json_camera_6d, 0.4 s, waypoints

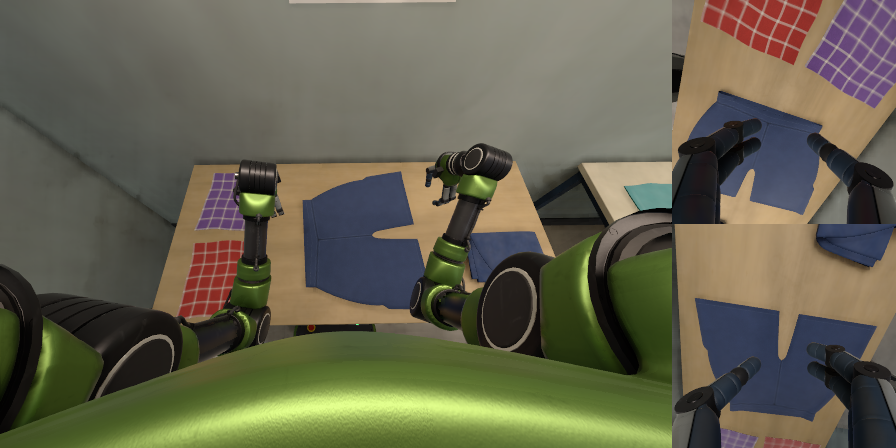R 314 -103 772, 0 42 91, 33 86 -40, 50, tips 0 -34 145, 12 33 147, -12 33 147. L -193 -67 755, 0 42 91, -33 -86 40, 49, tips 0 34 145, 12 -32 147, -12 -32 147. Base. Camera 1773, 0 -42 -91
{"right": {"position": [0.314, -0.103, 0.772], "rotation": [0.944, -0.297, 0.142, 0.329, 0.856, -0.399], "gripper": 0.050, "thumb": [0.000, -0.034, 0.145], "index": [0.012, 0.033, 0.147], "middle": [-0.012, 0.033, 0.147]}, "left": {"position": [-0.193, -0.067, 0.755], "rotation": [-0.942, 0.302, -0.144, -0.335, -0.855, 0.396], "gripper": 0.049, "thumb": [0.000, 0.034, 0.145], "index": [0.012, -0.032, 0.147], "middle": [-0.012, -0.032, 0.147]}, "base": [0.000, 0.000, 0.000]}

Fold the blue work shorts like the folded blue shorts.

{"right": {"position": [0.314, -0.056, 0.873], "rotation": [0.944, -0.297, 0.142, 0.329, 0.855, -0.400], "gripper": 0.050, "thumb": [0.000, -0.034, 0.146], "index": [0.012, 0.033, 0.147], "middle": [-0.012, 0.033, 0.147]}, "left": {"position": [-0.193, -0.020, 0.856], "rotation": [-0.942, 0.302, -0.144, -0.335, -0.855, 0.397], "gripper": 0.050, "thumb": [0.000, 0.034, 0.146], "index": [0.012, -0.033, 0.147], "middle": [-0.012, -0.033, 0.147]}, "base": [0.000, 0.000, 0.000]}
